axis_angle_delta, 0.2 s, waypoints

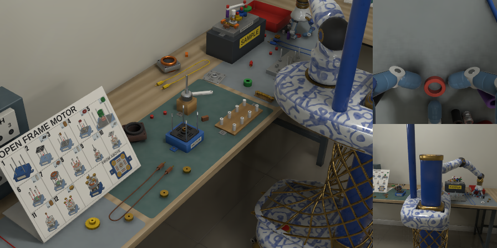R 426 -481 2, 0 0 -100, 87 50 1, 38, tips 0 -27 132, 23 13 133, -23 13 133. Base. Camera -584 1631 1257, 49 -62 -61, -78 -62 0

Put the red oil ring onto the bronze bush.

position: 0.0 0.0 -0.5; rotation: -0.10 0.01 1.00 0.5; thumb: 0.0 0.0 0.0; index: 0.0 0.0 0.0; middle: 0.0 0.0 0.0
base: 0.0 0.0 0.0
